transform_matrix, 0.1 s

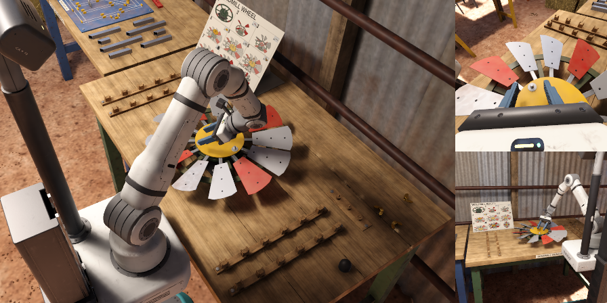R 426 301 121, -51 57 -64, 73 68 2, 52. Base. Camera -79 -660 1202, 36 58 -73, 86 -51 2
matrix: -0.453 0.729 -0.513 0.426 0.457 0.684 0.568 0.301 0.765 0.023 -0.643 0.121; gripper: 0.052
base: 0.000 0.000 0.000

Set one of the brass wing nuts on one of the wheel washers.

matrix: -0.566 0.711 -0.417 0.460 0.473 0.694 0.542 0.256 0.675 0.109 -0.730 0.136
